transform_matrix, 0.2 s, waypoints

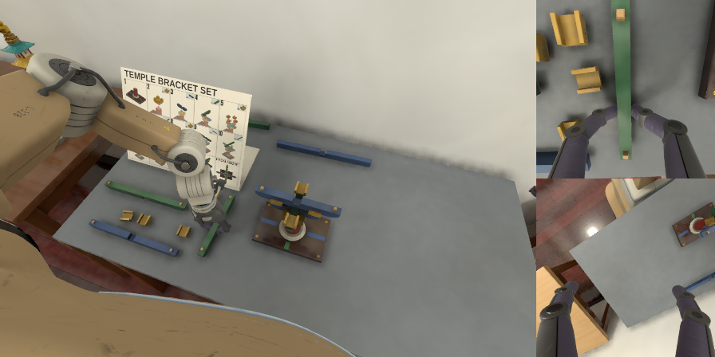R 353 -293 422, -1 0 -100, 49 87 -1, 126, tips 0 -74 146, 0 74 147. L 307 287 23, 0 0 -100, 5 -100 0, 12, tips 0 13 146, 0 -16 146. Base. Head 23 54. Camera 84 28 702, 53 23 -82, 39 -92 0
right matrix: -0.872 0.490 -0.005 0.353 0.490 0.872 -0.003 -0.293 0.003 -0.005 -1.000 0.422; gripper: 0.126; thumb: 0.000 -0.074 0.146; index: 0.000 0.074 0.147
left matrix: 0.998 0.055 -0.003 0.307 0.055 -0.998 0.001 0.287 -0.003 -0.001 -1.000 0.023; gripper: 0.012; thumb: 0.000 0.013 0.146; index: 0.000 -0.016 0.146
base: 0.000 0.000 0.000
head: 0.398 0.951

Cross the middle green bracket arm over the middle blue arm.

right matrix: -0.878 0.479 -0.004 0.353 0.479 0.878 0.000 -0.293 0.004 -0.002 -1.000 0.422
left matrix: 0.998 0.060 -0.003 0.307 0.060 -0.998 -0.002 0.287 -0.003 0.002 -1.000 0.027; gripper: 0.000; thumb: 0.000 -0.015 0.129; index: 0.000 0.026 0.119
base: 0.000 0.000 0.001
head: 0.389 0.951
